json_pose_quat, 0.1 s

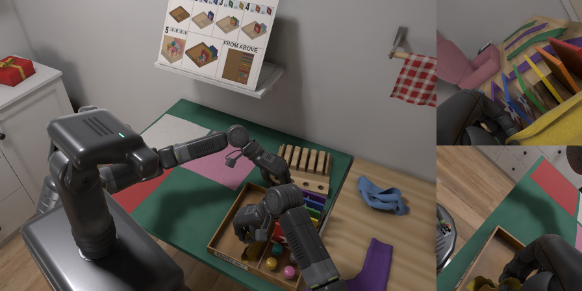R 377 -40 96, 4 -13 -99, -30 94 -14, 0, tips 16 44 122, 21 57 125, 4 55 124, -13 52 122, -28 54 109. L 586 23 93, 8 -26 -96, -29 92 -28, 0, tips 16 -43 122, 21 -58 125, 3 -58 125, -12 -53 122, -28 -55 109. Base. Camera -54 -386 956, 51 54 -67, 71 -70 -3
{"right": {"position": [0.377, -0.040, 0.096], "rotation": [0.009, -0.151, 0.986, -0.069], "gripper": 0.000, "thumb": [0.016, 0.044, 0.122], "index": [0.021, 0.057, 0.125], "middle": [0.004, 0.055, 0.124], "ring": [-0.013, 0.052, 0.122], "little": [-0.028, 0.054, 0.109]}, "left": {"position": [0.586, 0.023, 0.093], "rotation": [0.021, -0.152, 0.979, -0.138], "gripper": 0.000, "thumb": [0.016, -0.043, 0.122], "index": [0.021, -0.058, 0.125], "middle": [0.003, -0.058, 0.125], "ring": [-0.012, -0.053, 0.122], "little": [-0.028, -0.055, 0.109]}, "base": [0.000, 0.000, 0.000]}

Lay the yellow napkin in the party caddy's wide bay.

{"right": {"position": [0.375, -0.034, 0.090], "rotation": [0.010, -0.151, 0.986, -0.068], "thumb": [0.018, 0.057, 0.116], "index": [0.020, 0.047, 0.121], "middle": [0.004, 0.053, 0.123], "ring": [-0.013, 0.053, 0.122]}, "left": {"position": [0.584, 0.029, 0.087], "rotation": [0.023, -0.151, 0.979, -0.134], "thumb": [0.017, -0.056, 0.116], "index": [0.021, -0.048, 0.121], "middle": [0.004, -0.053, 0.123]}}
